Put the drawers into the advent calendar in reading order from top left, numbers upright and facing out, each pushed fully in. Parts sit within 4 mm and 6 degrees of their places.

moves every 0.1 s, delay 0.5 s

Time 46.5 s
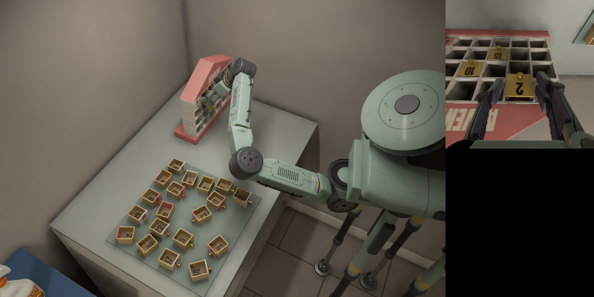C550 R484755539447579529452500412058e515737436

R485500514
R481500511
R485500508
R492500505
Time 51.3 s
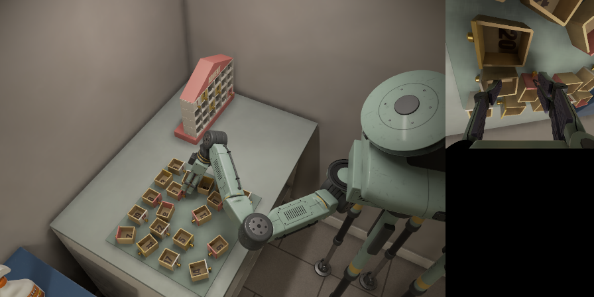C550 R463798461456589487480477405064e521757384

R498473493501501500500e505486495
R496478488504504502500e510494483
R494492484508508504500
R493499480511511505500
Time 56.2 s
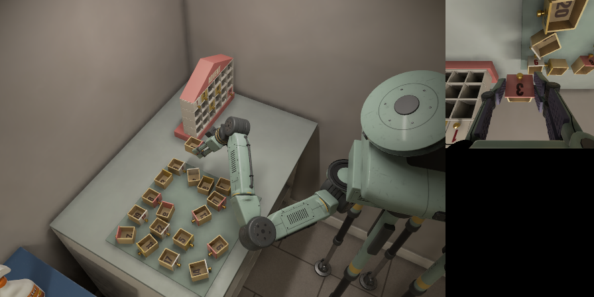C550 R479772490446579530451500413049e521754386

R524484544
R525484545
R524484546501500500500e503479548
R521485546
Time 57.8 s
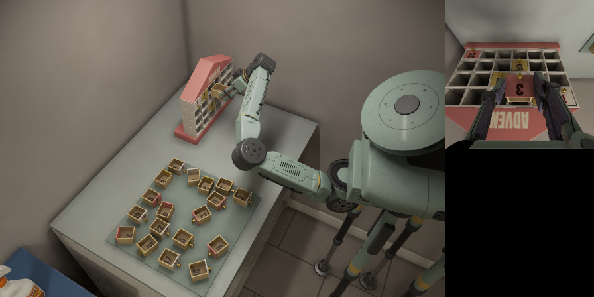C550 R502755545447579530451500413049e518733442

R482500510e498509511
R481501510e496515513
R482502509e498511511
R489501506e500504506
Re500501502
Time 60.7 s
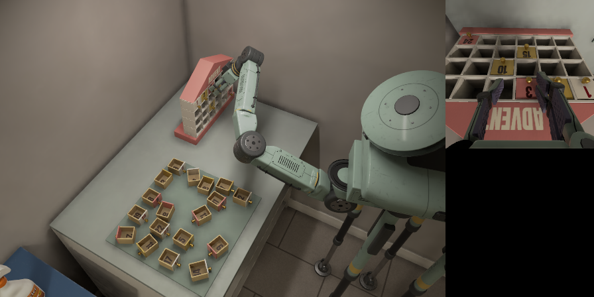C550 R492755556447579529452500412058e519737453

R486520455494514491500e490520457
R482521457493515491500e492523462
R480520457492515492500e495521466
R480520455492515492500e497519469
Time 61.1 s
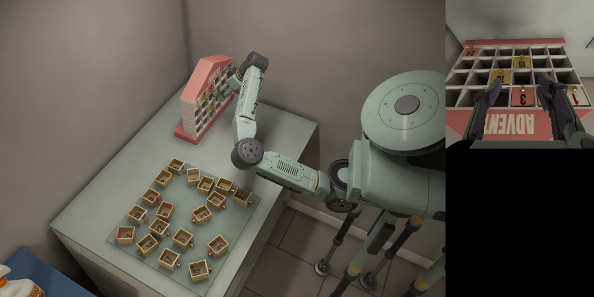C550 R497757547451581531446500416064e517738447

R481520456491515493500e499516472
R481520457491515493500e501513474
R481520456491515494500
R480520455490514494500
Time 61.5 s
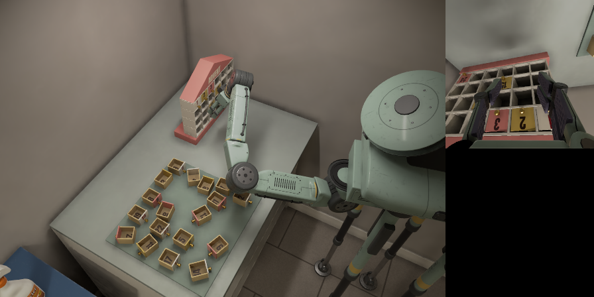C550 R490767526469590532428500431064e512749424

R481519457490514495500e505496479
R481519457490514496500e507489478
R480519455490515496500e508485480
R480520456490515497500e506491485
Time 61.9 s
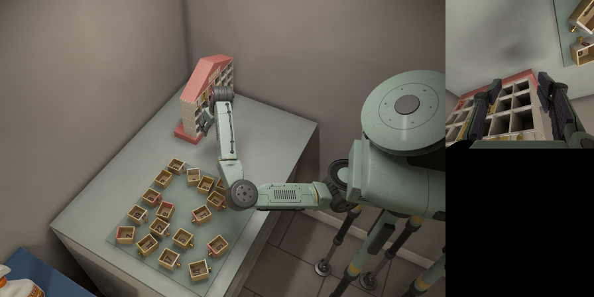C550 R483774510483595527416500446064e511754415

R481518458490514498500e506491487
R484516464491512498500e505488492
R487512471493509499500e504493493
R493507484496505500500e501498497
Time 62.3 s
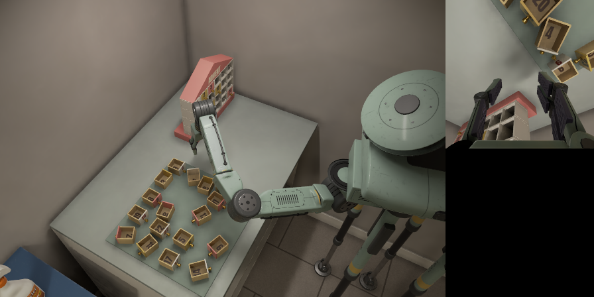C550 R474784489496599514405500468064e514753404

R498502495498502500500
hold
hold
R499514500
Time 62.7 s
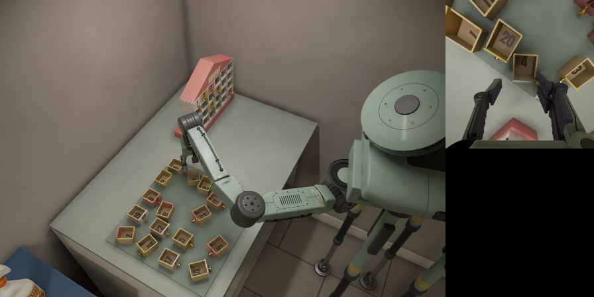C550 R466790473500600502401500485064e516750399

R499528500
R500535500
R500530500e500512495
R501518500e500506497
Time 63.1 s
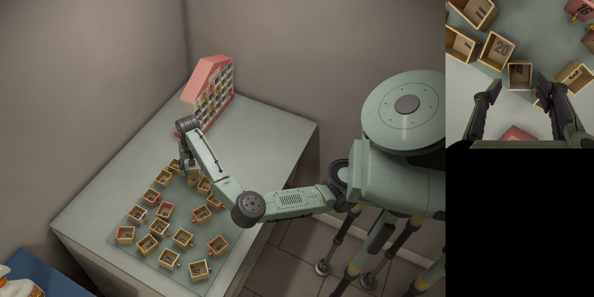C550 R466791472500600500401500487064e516750399

hold
hold
hold
R500500500500500500476
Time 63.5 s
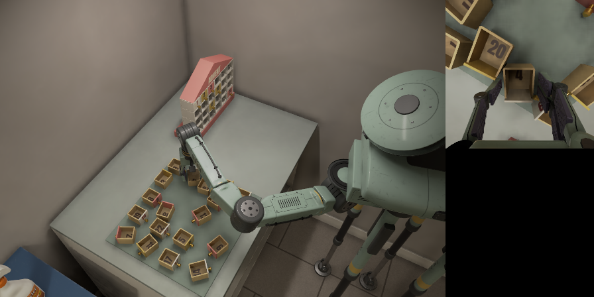C550 R466803472500600500401500487064e515756398

hold
hold
hold
hold
hold
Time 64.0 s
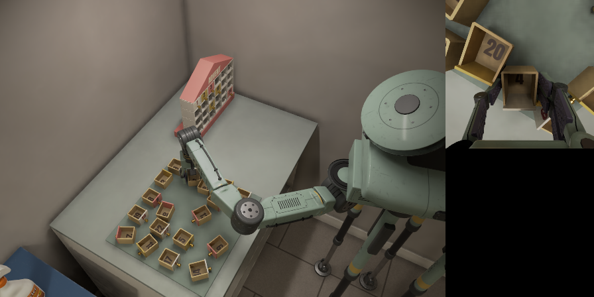C550 R466805472500600500401500487064e515757397

hold
hold
R500498500
R500486500
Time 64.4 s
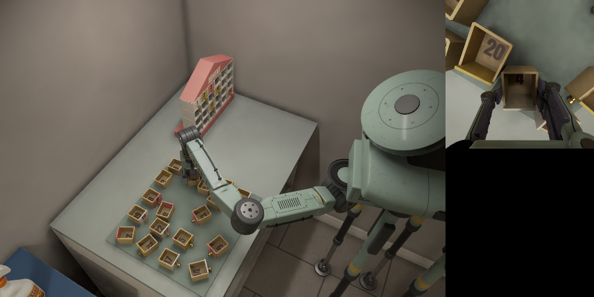C550 R466805472500600500401500487049e515757397

R500473500
R500467500
R500470500500502500500e502483505
R500482500500513500500
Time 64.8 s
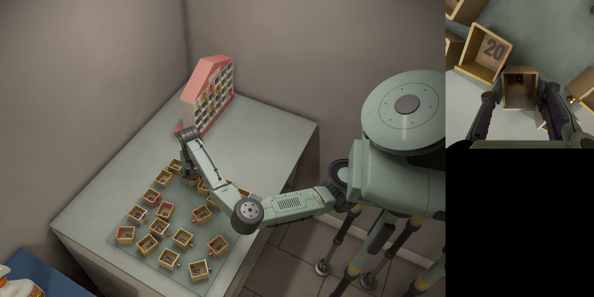C550 R466805472500600500401500487049e515757397

R500493500500526500500
R499499500500539500500e499499502
R500500500500548500500e502491500
R500500500500552500500
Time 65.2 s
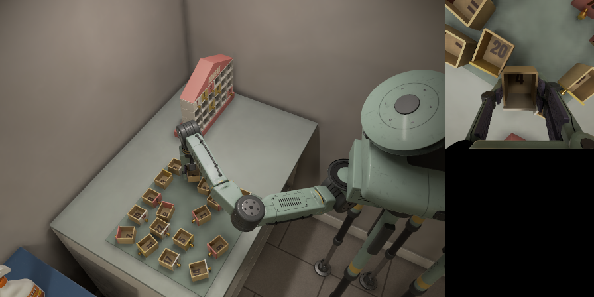C550 R466796472500600500401500487049e516753399

R500500500500552500500e500501500
R500501500500552500500
R500500500500550501500e499503500
R500500500500543500500
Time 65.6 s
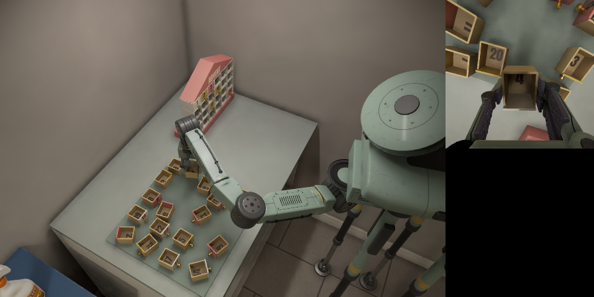C550 R466791472500600500405500530049e516749400

R499500498500533500500e502492499
R494500488500520500500
R488499477e506495488
R483503469e505501486
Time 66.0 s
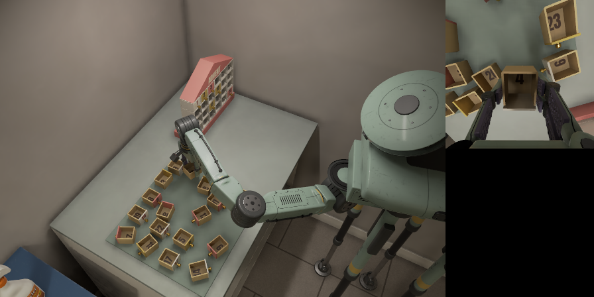C550 R466791472500600500452500588049e516750400

R483507468e505503486
R489517478e503509488
R495527492e500513493
R499531500e499513496
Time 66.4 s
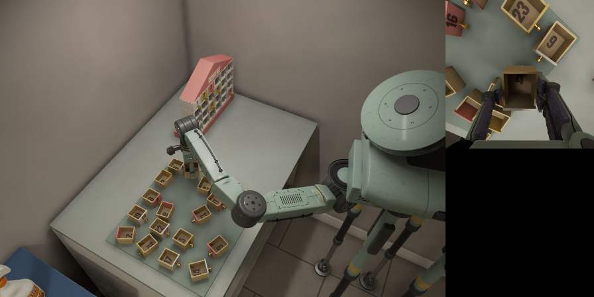C550 R465791470500600500490500600049e517748399

R500526501e499512497
R501515499
hold
hold
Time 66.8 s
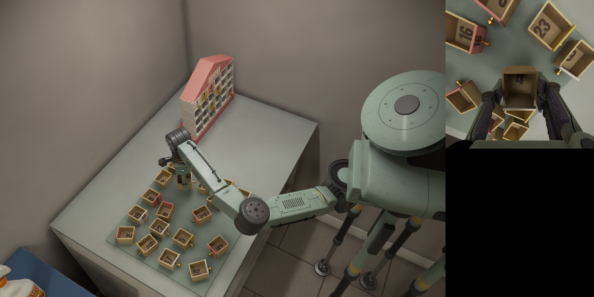C550 R458794458500600501491499600049e519750393

hold
R500500500500501500515
hold
R500500500500500500500
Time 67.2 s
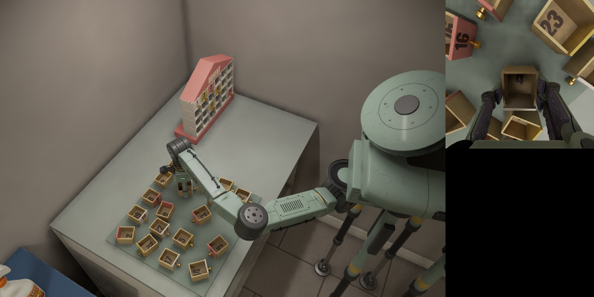C550 R458805458500600500491500600049e518755392

hold
hold
hold
R500494500
